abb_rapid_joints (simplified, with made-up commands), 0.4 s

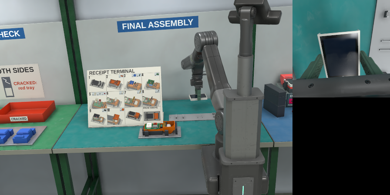R joints -16 50 65 0 65 -78, 661 99 89, 0 -1 -100, -100 -7 0, 75. Torso joints 462. Base. Camera -1277 261 840, 93 8 -36, 6 -100 -7
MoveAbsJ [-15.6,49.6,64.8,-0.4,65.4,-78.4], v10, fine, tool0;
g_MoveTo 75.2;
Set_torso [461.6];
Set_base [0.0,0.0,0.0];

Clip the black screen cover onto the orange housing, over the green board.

MoveAbsJ [-23.1,41.0,80.9,-0.1,58.1,-70.4], v300, fine, tool0;
g_MoveTo 65.4;
